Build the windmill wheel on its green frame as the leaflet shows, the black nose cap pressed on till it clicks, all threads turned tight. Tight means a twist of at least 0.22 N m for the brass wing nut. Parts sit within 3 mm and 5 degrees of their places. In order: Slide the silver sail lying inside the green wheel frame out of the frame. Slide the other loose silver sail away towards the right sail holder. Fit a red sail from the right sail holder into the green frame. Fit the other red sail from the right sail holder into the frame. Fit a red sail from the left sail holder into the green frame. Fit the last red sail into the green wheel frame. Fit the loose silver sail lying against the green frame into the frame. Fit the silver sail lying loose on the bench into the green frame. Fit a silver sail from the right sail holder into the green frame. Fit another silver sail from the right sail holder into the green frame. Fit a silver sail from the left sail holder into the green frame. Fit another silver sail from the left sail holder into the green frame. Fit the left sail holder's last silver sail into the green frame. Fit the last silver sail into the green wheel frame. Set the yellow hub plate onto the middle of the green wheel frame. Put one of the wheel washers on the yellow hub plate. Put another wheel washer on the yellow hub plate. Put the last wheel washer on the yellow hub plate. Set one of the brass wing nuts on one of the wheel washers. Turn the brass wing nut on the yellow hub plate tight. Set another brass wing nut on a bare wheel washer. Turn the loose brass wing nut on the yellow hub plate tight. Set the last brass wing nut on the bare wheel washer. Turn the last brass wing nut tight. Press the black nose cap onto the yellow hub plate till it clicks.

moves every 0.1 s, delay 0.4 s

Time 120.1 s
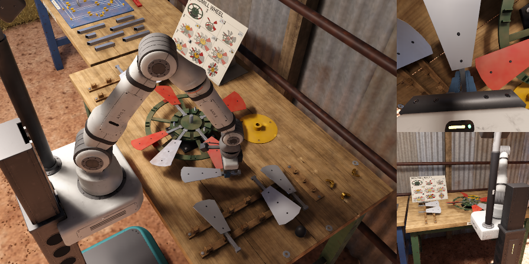C547 R529779463500600505489495599011e473646455

R465495547500451499500
R465498547500452499500
R467503542500456500500
R472509537500461500500
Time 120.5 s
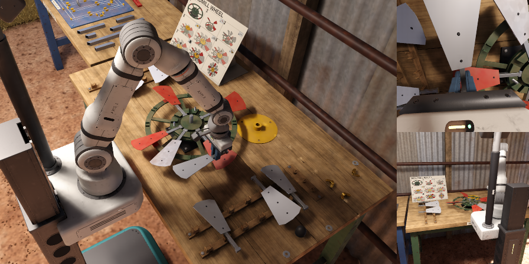C547 R518772478499600503440497580011e462641461

R479515528500471500500
R486518519500481500500
R493518509500490500500
R498514503
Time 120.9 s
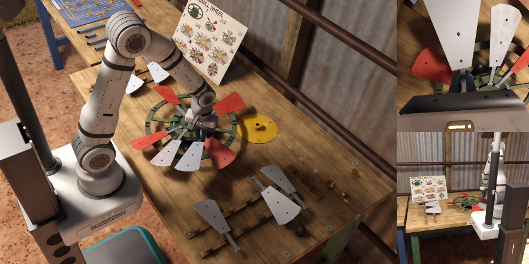C547 R505771496500600501404499527011e455639468

hold
R500502499
hold
hold
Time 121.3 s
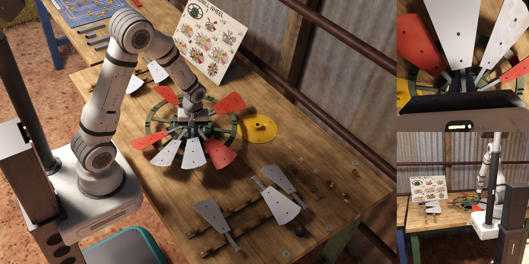C547 R499777505500600501400500496011e457641475

hold
R500500500
hold
R500502501
R500504501
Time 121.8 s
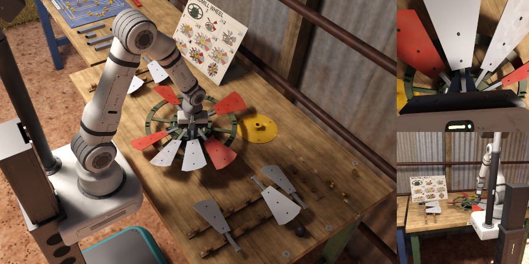C547 R499780505500600501400500495011e458642476

R500506500
R500506499
R500506499
R500506500
R500504500
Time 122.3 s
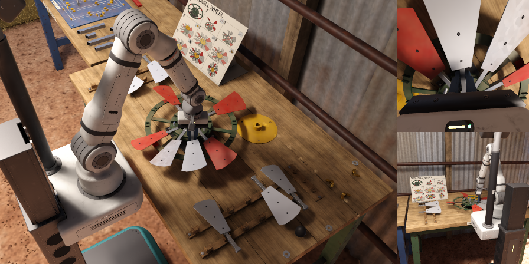C547 R499781506500600501400500495011e459643477

hold
hold
hold
hold
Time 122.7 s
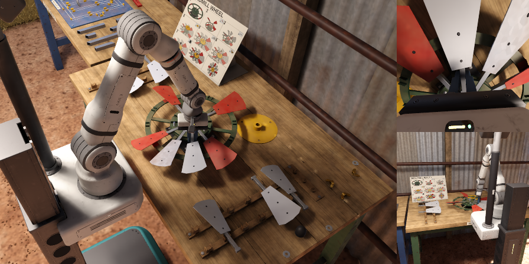C547 R499784505500600501400500496011e461644478

R500500500500500500513
hold
hold
hold
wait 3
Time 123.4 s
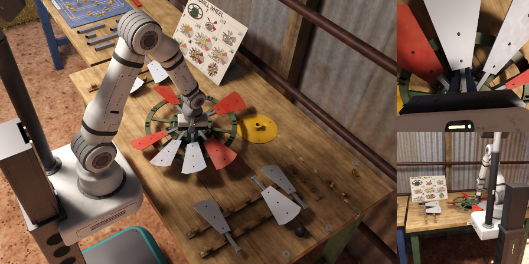C547 R499784505500600501400500496017e461644478

hold
R500495500
R501488499
R506481495499499499500
R513477489497497499500
R527477479494494499500
R540481470492491499500
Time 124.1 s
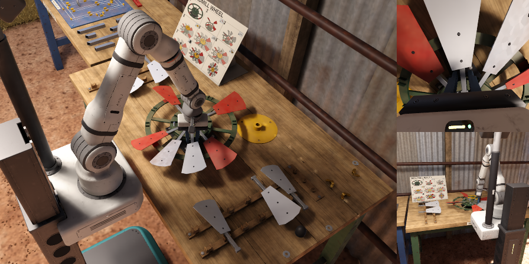C547 R499783505500600501400500496024e461644478

R551488461489488498500
R557494456487487498500
R560497453487486497500
R562499452487486496500
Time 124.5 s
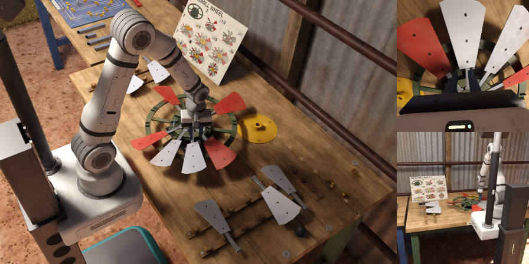C547 R504775501501600497400501491024e457641473

R562500453487485495500
R562501454487485494500
R560504457488486494500
R555508460490488494500
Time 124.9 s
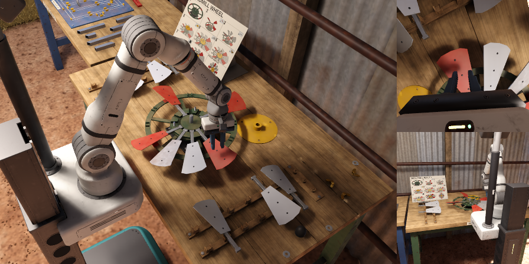C547 R525771484505598482403500475024e466644469

R543514469492490495500
R531518478494493496500
R517518488496496498500
R507514496498498499500
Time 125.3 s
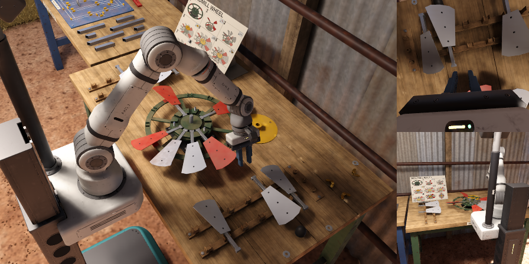C547 R549772465516593468410500456024e477650466

R501508499500499499500
hold
hold
hold
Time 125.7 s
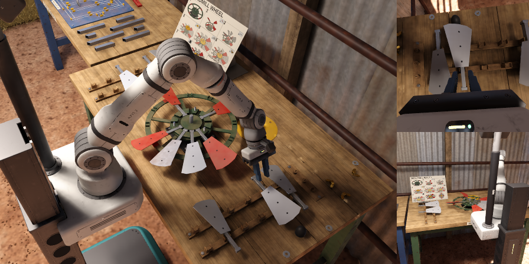C547 R562778455523589462415499447024e486657464

R500503501
R500506501
R500512500
R500517500
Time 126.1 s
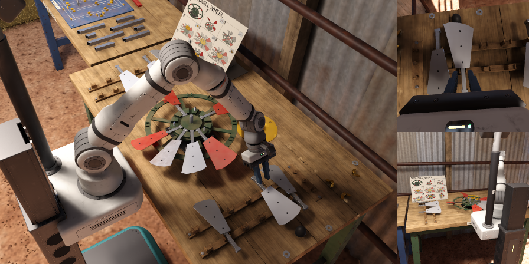C547 R562780454524589462415500447024e488658464

R499520500
R499518500
R499513500
R500507500
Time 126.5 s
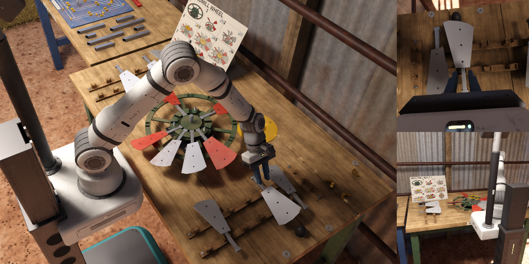C547 R563782455524589462415500447024e489659464

R500503500
hold
hold
hold
